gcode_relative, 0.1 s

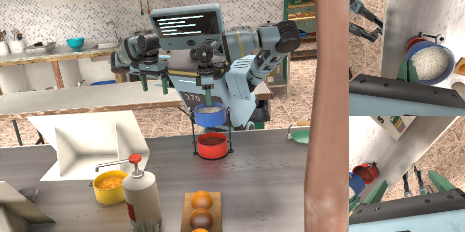R 432 -2 253, 0 0 -100, 0 -100 0, 110. L 364 231 204, 1 1 -100, 80 60 2, 4. Base. Camera 1363 946 659, -68 -63 -38, -64 76 -11

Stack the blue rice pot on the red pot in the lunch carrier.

T2 G91 G1 X0.0 Y0.0 Z-1.0 A0.0 B0.0 C0.0 S0.0
